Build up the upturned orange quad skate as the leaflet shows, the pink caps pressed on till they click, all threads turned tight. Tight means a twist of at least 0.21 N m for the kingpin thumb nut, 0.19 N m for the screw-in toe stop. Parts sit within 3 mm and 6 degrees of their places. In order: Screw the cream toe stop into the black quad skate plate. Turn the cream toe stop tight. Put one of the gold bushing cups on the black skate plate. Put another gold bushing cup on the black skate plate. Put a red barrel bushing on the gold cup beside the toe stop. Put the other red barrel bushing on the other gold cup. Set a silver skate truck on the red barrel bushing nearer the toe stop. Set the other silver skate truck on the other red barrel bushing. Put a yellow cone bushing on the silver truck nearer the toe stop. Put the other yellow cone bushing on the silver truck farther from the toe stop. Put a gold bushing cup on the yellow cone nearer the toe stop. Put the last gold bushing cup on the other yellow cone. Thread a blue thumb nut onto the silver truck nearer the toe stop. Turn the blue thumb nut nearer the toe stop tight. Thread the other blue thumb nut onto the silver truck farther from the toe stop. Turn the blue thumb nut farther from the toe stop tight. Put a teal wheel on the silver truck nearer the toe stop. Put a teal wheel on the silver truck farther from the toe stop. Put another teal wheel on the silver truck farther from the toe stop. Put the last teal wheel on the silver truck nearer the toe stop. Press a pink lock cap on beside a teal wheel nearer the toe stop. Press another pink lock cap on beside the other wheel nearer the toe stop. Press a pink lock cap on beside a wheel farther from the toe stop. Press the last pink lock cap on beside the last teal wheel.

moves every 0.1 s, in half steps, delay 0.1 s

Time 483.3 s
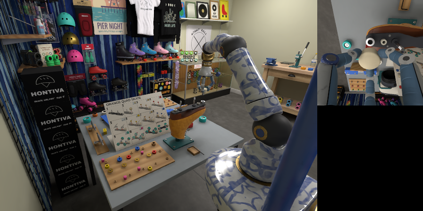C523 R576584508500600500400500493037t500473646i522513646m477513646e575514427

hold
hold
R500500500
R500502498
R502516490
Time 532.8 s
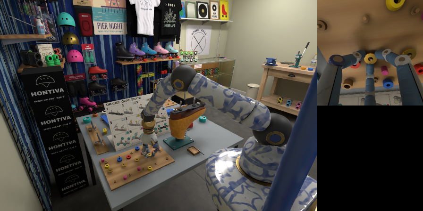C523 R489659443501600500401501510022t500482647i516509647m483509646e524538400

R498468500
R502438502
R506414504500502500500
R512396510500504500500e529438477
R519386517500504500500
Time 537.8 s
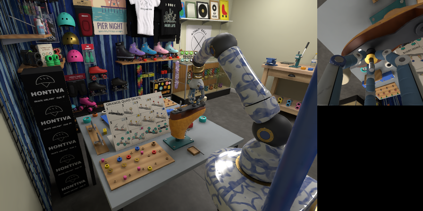C523 R560599495500600500411500545021t500483647i516510647m484511646e562511418

R500512500i489496495
hold
hold
hold
R500500500t500503499i495497498m505497498
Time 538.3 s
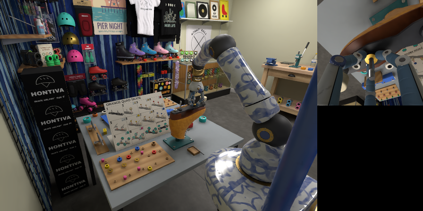C523 R560603495500600500411500545021t500483647i516511647m484511646e562512418

Rt500499500i500499500m501500500
Ri501500500m499501500
R500496500t500499500i501501500m499501500
R500480500t500498500i501501500m498501500
R500458500t500497500i502502500m498502500
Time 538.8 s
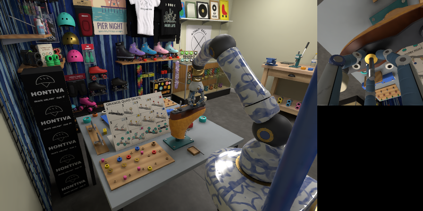C523 R560602495500600500411500545025t500482648i518512647m482512647e562512418

R500432498t500492499i506503499m494503499e504486486
R494412494498496500500i504501499m496502499
R467414477498474500500t500496499i503500500m498500500
R437430456500454500500
R412462439500446500500
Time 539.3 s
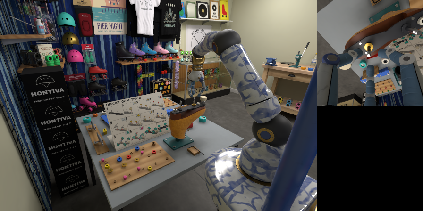C523 R557584493500600500408500538036t500474647i522513646m477514646e563507413

R402494431500444500500
R400514427500446500500
R402522427498450500500
R402532425498450500500e471500469
R402538427500452500500
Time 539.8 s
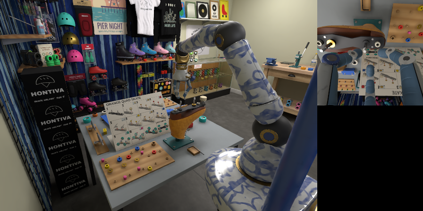C523 R530582476500600500401500489036t500474646i523513647m478513647e560503402

R406544427500454500500
R410550429498456502500
R410554431498456502500
R412560431500456502500
R418566433500456502500
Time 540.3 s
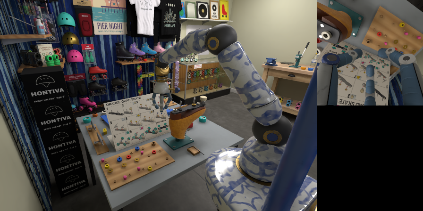C523 R504595457500600500415500447036t500474646i523513647m478513647e551506397

R422572436500458502500e452534490
R428580440500460502500
R432590444500462500500
R442600452500466500500
R451606460500468502500
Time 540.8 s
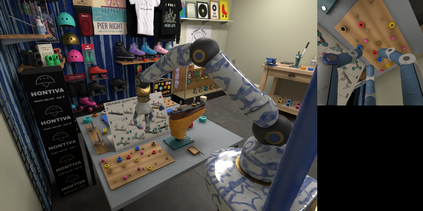C523 R482616441501600500442500418036t500474646i523513647m478513647e538516395

R465608469500472502500
R477606479500478502500
R488586488500486502500
R496562496500492502500e480536505
R500532500500496502500
